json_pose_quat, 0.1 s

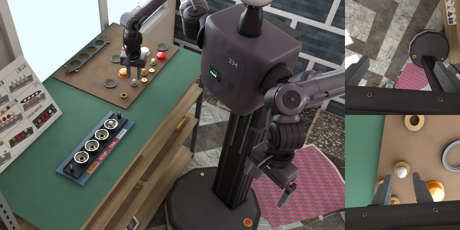R 177 -490 67, 0 0 -100, 68 -73 0, 34. L 340 382 409, 0 0 -100, 0 -100 0, 110. Base. Camera 889 632 1247, -44 -51 -74, -79 61 5
{"right": {"position": [0.177, -0.490, 0.067], "rotation": [0.001, -0.930, -0.368, 0.000], "gripper": 0.034}, "left": {"position": [0.340, 0.382, 0.409], "rotation": [0.001, 1.000, 0.000, -0.001], "gripper": 0.110}, "base": [0.000, 0.000, 0.000]}

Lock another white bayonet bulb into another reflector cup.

{"right": {"position": [0.178, -0.489, 0.065], "rotation": [-0.001, -0.930, -0.367, 0.000]}, "left": {"position": [0.340, 0.381, 0.409]}}
